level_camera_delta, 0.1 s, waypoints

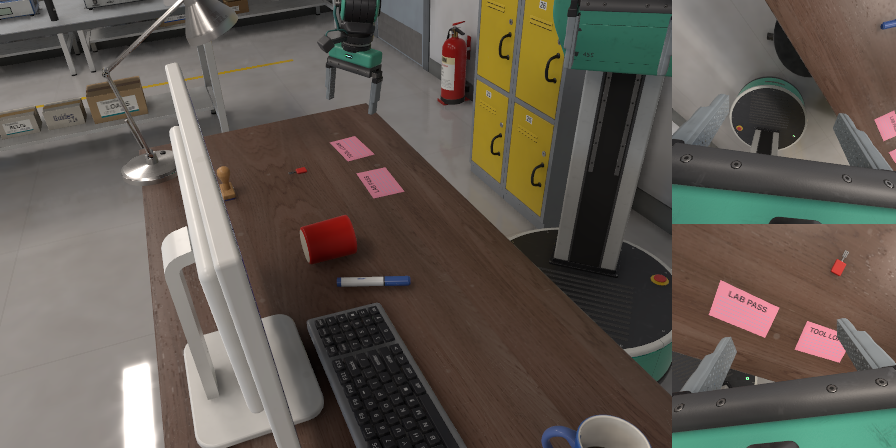R -5 489 1207, -15 99 0, -80 -12 59, 106. L 372 290 786, 0 100 0, -89 0 45, 110. Camera 688, -4 56 83, 100 8 0

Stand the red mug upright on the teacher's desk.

R499549461498511512500 L499500500
